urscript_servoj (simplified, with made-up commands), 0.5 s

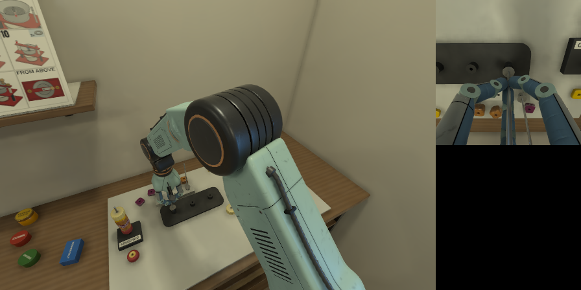R joints -16 31 95 -2 49 -43, 507 145 110, 0 0 -100, 50 87 0, 5, tips 0 -10 147, 10 3 147, -9 5 147. Torso joints 309. Base. Camera 47 172 695, 71 -35 -61, -44 -90 0
servoj([-0.2759, 0.5411, 1.6501, -0.0311, 0.8581, -0.7504])
rq_move(246)
set_thumb([0.000, -0.010, 0.147])
set_index([0.010, 0.003, 0.147])
set_middle([-0.009, 0.005, 0.147])
set_torso([0.309])
set_base([0.000, 0.000, 0.0000])

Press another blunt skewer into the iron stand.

servoj([-0.2793, 0.4563, 1.5898, -0.0281, 1.0041, -0.7523])
rq_move(212)
set_thumb([0.000, -0.020, 0.147])
set_index([0.017, 0.009, 0.146])
set_middle([-0.018, 0.010, 0.147])
set_base([0.000, 0.000, 0.0001])
